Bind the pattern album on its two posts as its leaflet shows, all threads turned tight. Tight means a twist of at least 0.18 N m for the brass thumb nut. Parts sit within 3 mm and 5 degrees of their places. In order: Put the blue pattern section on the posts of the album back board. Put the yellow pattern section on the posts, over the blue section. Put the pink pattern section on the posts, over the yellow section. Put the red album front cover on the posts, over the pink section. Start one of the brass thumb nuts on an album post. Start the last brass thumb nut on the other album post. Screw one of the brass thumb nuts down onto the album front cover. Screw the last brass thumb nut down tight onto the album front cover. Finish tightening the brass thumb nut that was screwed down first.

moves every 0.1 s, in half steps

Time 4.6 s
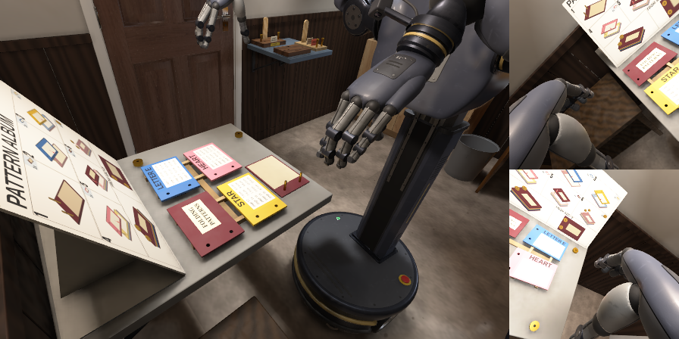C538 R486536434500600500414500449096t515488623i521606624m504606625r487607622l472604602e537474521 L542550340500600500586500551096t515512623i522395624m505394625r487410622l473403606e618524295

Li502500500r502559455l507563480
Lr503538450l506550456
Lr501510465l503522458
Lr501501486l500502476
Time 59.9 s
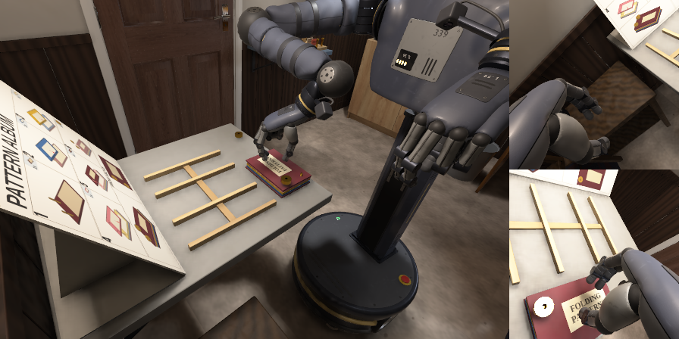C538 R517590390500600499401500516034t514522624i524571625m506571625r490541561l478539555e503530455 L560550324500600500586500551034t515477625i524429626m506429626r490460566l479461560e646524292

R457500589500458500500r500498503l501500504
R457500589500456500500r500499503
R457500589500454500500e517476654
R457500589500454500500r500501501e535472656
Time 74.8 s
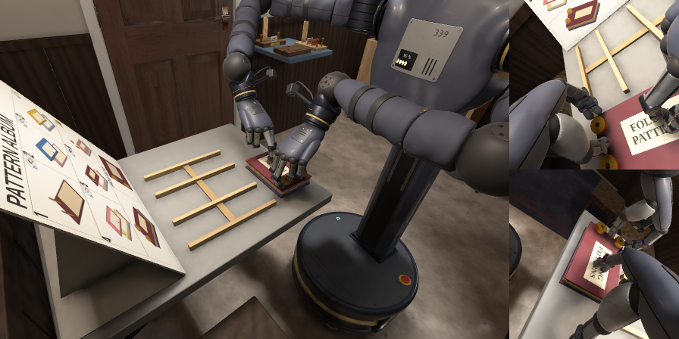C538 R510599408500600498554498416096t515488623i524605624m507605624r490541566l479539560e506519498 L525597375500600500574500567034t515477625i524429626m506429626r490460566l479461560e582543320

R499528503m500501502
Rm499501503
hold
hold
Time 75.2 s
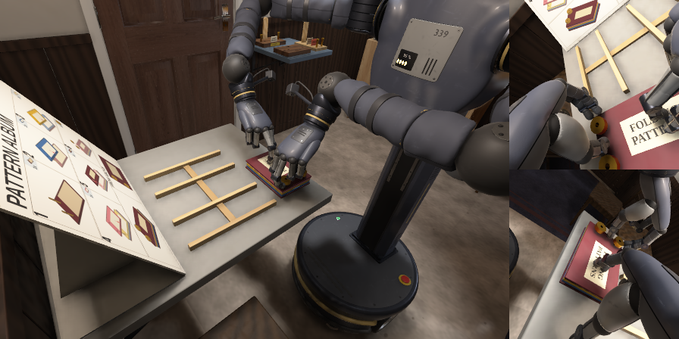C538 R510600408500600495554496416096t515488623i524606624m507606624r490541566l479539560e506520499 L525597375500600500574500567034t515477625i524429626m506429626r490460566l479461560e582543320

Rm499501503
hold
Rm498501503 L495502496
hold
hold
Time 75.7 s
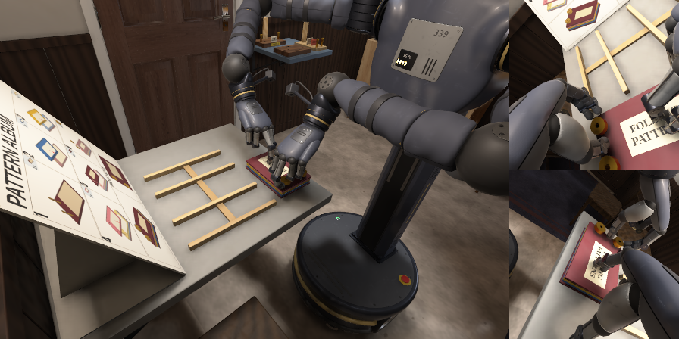C538 R510599408501600495554495416096t515488623i524606624m507606625r490541566l479539560e506520500 L525597375500600500574500567034t515477625i524429626m506429626r490460566l479461560e582543320

hold
Rm498502502 Lt500494500i500506500m500509500
L497502495m500511500
Lt500494500i500506500m500506500
Lt500495500i500506500
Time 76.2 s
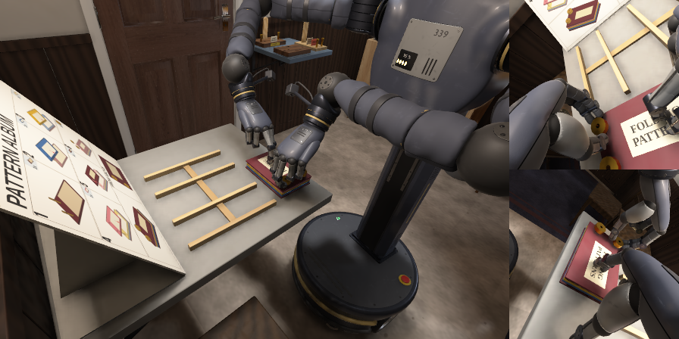C538 R510599408501600495554495416096t515488623i524606624m507606625r490541566l479539560e506520500 L525597374500600500574500567022t515472625i524435626m506437626r490460566l479461560e583543320

Lt500499500i500502500m500502499
L498504496502508499500t500495498i500503499m500505498r500500499l500500499e503490494
L496504497502546499500t500490497i499505498m500508497r500500497l501500497e527478465
Rm498501502 L496504497500584500500t501488496i499506498
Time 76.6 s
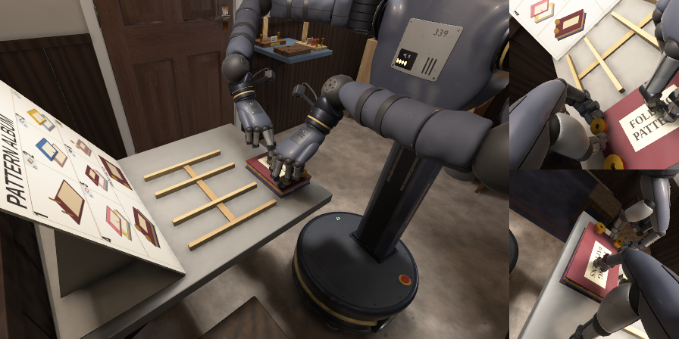C538 R510599408501600495554495416096t515488623i524606624m507607625r490541566l479539560e506520500 L525597374500600500588500548019t515471624i524437625m506438625r490460564l479461558e585541317

L499502498501602502500t500490498i499503499m500505499r500500497l501500497e562464437
Rm498501502 L499502498502606499500t500490497m500505498r500500497l501500497
L499502498502598499500t500489497i499505498m500506497
L499504498502590499500t500488497i499506498m500508497r500500497l500500498e525446475
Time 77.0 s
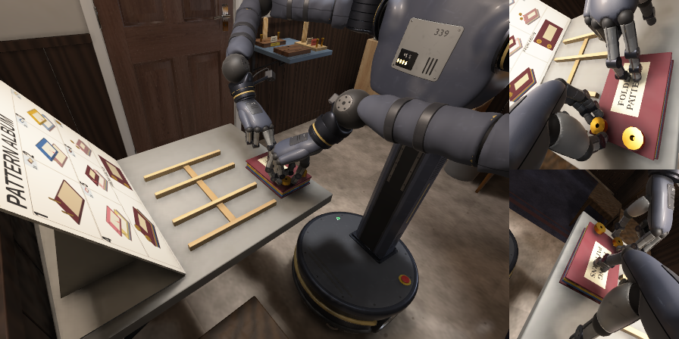C538 R510599408501600495554495416096t515488623i524606624m506607625r490541566l479539560e506520500 L525597374500600499597500475018t516470624i523436625m506437625r490460561l479461555e596533306

L499504498502580499500i499507498r500500497l500500498
L499502498502568499500l500500498
L499502498502562499500r500499498l500499498
L498502496502560499500
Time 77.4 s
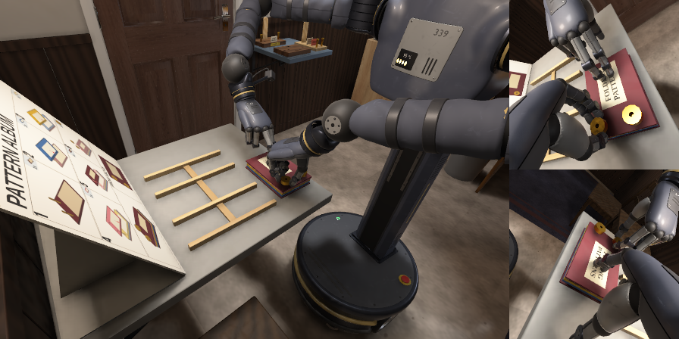C538 R510599408501600495554495416096t515488623i524606624m506607625r490541566l479539560e506520500 L525597374500600499572500431018t515470624i523437625m506438626r490460558l479460553e596523305

L498502496502560499500e487510509
L499502498500562500500t500492498i500504499m500506498r499499499l500499499
L499502498500564500500
L499502498502574499500r500499499l500499499
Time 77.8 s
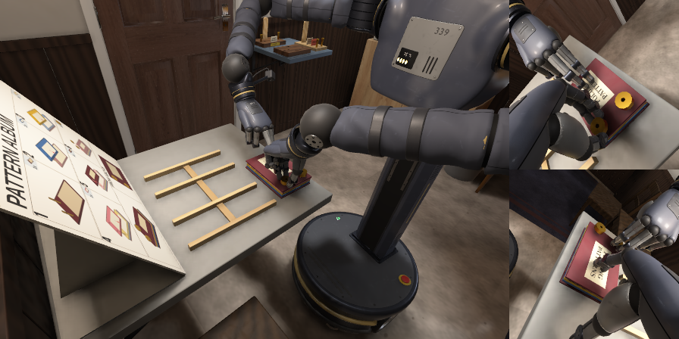C538 R510599408501600495554495416096t515488623i524606624m506607625r490541566l479539560e506520499 L525597374500600499533500406019t516471624i524437625m506437626r490459557l478459552e594528307

L499502498502590499500r500499499e455532538
Rm498500501 L499504498500602500500
L498502496500608500500t500490498r500499499
L498502496499608498500t500489497e429504579
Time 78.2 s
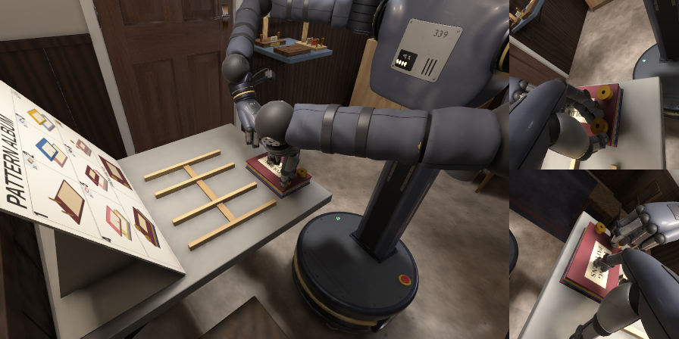C538 R510599408501600495554495416096t515488623i524606624m506607625r490541566l479539560e506520500 L525597374500600501458500409018t515471624i524437625m506438626r490458556l478458551e582534318

L498502496499606498500t500490497
Rm498500502 L498502496500606500500t501489497e438490583
L499502498500608500500t501487496i499505498m499507497
L498502496498584501500
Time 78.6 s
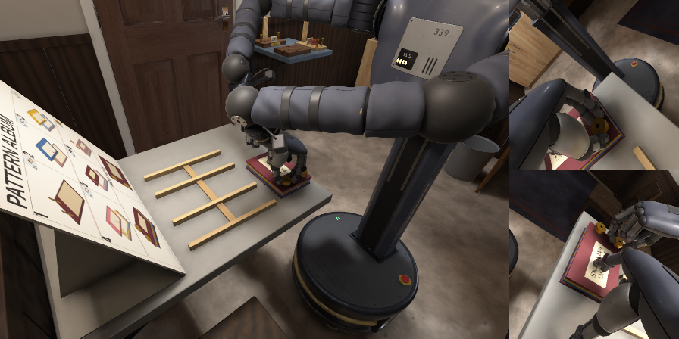C538 R510599408501600495554495416096t515488623i524606624m506607625r490541566l479539560e506520499 L525597374500600501410500457018t516471624i524437625m506438625r490457556l478458551e569533335

L498502496497540499500t500486496
Rm498499503 Lt499487496
Lt498488497i499505499
L498502496500500500500t498490497i499504499m501505498
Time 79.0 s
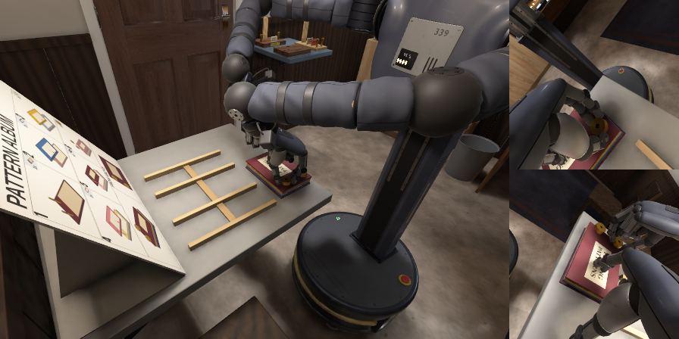C538 R510599408501600495554495416096t515488623i524606624m506607625r490541566l479539560e506520499 L525597374500600500403500474018t516471624i524437625m505439625r490457556l478458551e567533339

Lt498491498m501504499
Li499503499
R500526500
hold
Rm498499502 L498504496
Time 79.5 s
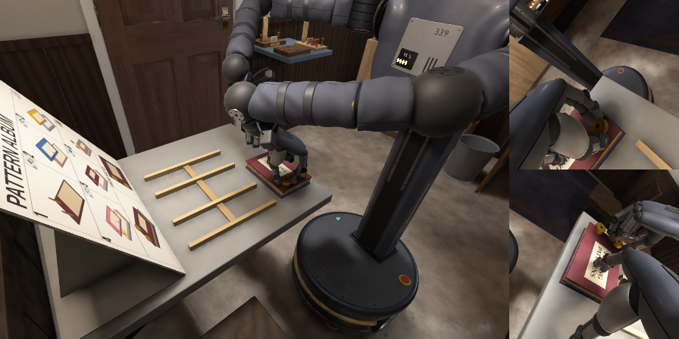C538 R510599408501600495554495416096t515488623i524606624m506607626r490541566l479539560e506520499 L525597374500600500403500474019t515471624i523437625m507438626r490457556l478458551e567532339

hold
hold
Lt500493498i500502499m500504498
L498504496500492500500t500498500i500501500m500501500
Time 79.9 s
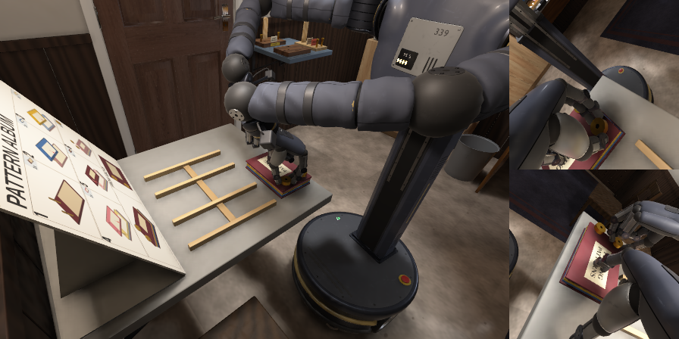C538 R510599408501600495554495416096t515488623i524606624m506607625r490541566l479539560e506520499 L525597374500600500404500473019t515472624i524437625m506438625r490457556l478458551e567533339

L498504496500454500500t500501500i500499500m500499500e517498468
L498504496500414500500t500502500i500498500m500498500
L497502495502394499500t500503500i500496500m500496500
Rm498499501 L497502495503390501500t501504500i500495500m500496500e563504414
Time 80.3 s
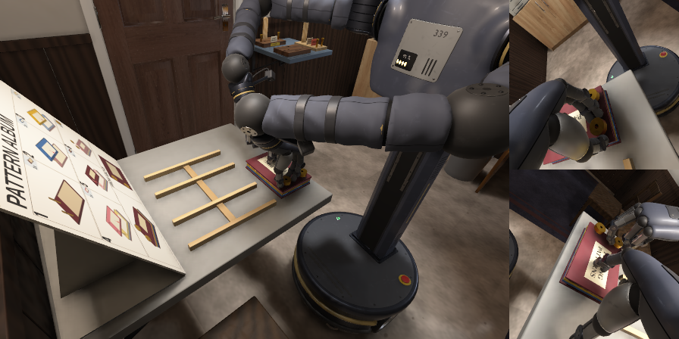C538 R510599408501600495554495416096t515488623i524606624m506607625r490541566l479539560e506520500 L525597374500600499430499428024t515474625i524435625m507435626r490457556l478458551e574534328

L498502496503390501500t500503500m500493500r500500503l500500503
L497500499502390499500m500495500r500501504l500501503
L497500499502390499500i500498501r500502507l501502506e570486432
L497502499501396502500r500501504e561464444
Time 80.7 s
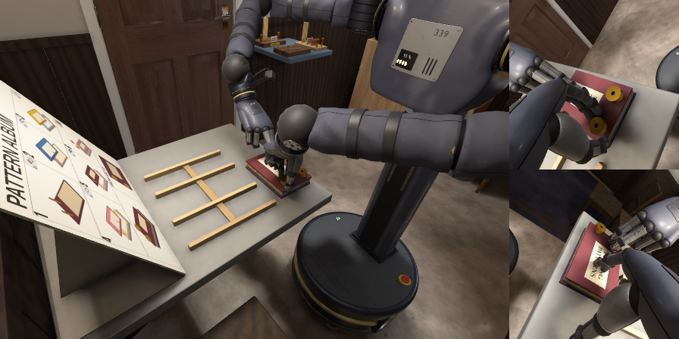C538 R510599408501600495554495416096t515488623i524606624m506606625r490541566l479539560e506520499 L525597374501600499505499400032t515477625i524431625m507429626r490459560l478460555e589532312

L497502499501414502500i500499500m500501499r500500504l500500503e541446462
Rm498500503e493492479 L497500499503432501500r500500502l500500502
L496500497501440502500r500500502
L496502497500444500500r500500502
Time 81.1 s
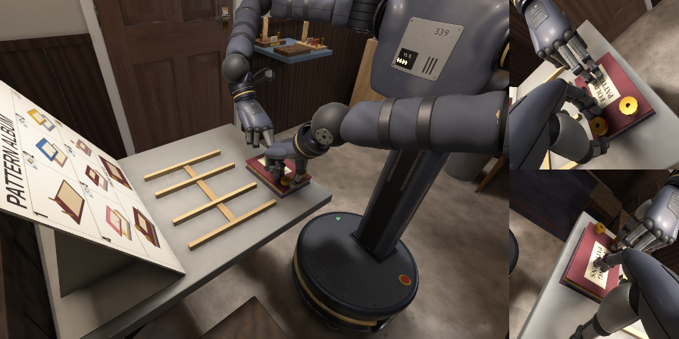C538 R510599408501600495554495416096t515488623i524606624m506606625r490541566l479539560e506519499 L525597374500600499562499422032t515477625i524430625m507430625r490459565l478460558e594520307

L501504497502446499500r500500502l500500501e505474497
L499502498502448499500r500501501e510502493
Rm499499502 L496502497502448499500l500501501
L496502497500446500500
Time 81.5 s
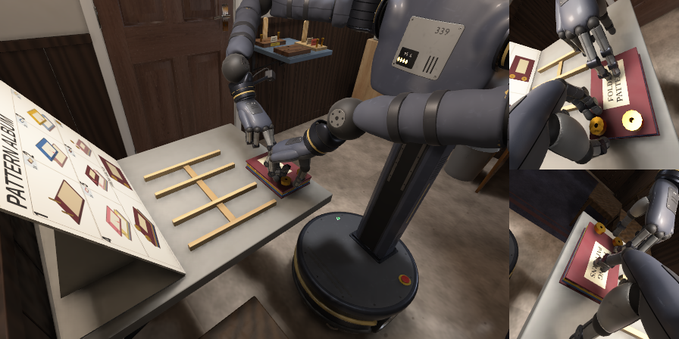C538 R510599408501600495554495416096t515488623i524606624m506606626r490541566l479539560e506519499 L525597374500600500587500451032t515477625i524430625m507430625r490460566l478461560e595518306

L496504497500432500500
L495502498500416500500
L495500498500402500500e463542529
L495500498498394501500
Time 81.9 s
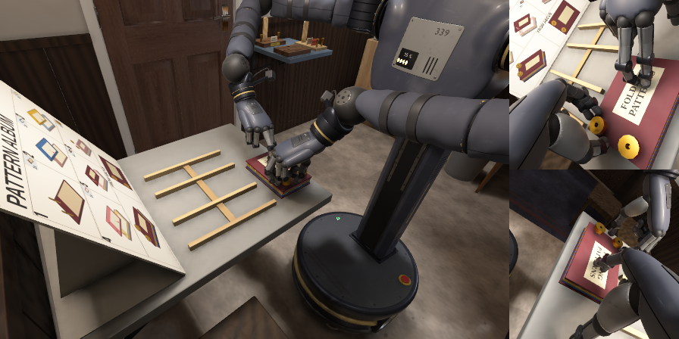C538 R510599408501600495554495416096t515488623i524606624m507606625r490541566l479539560e506520499 L525597374500600501599500514032t515477625i524430625m507430625r490460566l478461560e592528308

L495502498498390501500e437538557
Rm498500501 L496502497500390500500
L498502496499414498500e450528559
R501526502 L499504498499458498500
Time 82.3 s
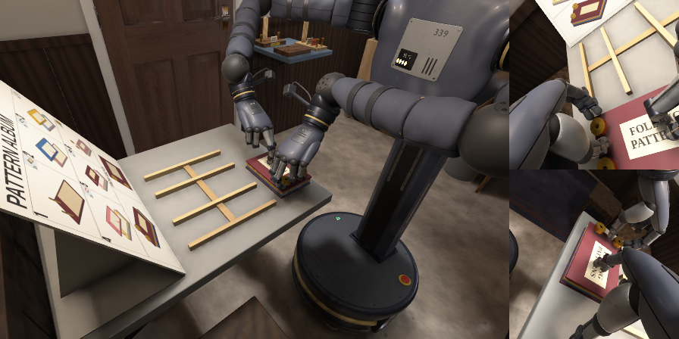C538 R510599408501600495554495416096t515488623i524606624m506607625r490541566l479539560e506520499 L525597374499600501570500571032t515477625i524430625m507430625r490460566l478461560e580536321

hold
L498504496499500498500
L498502496
Rm498499503 Lt500494500i500508500m500508500
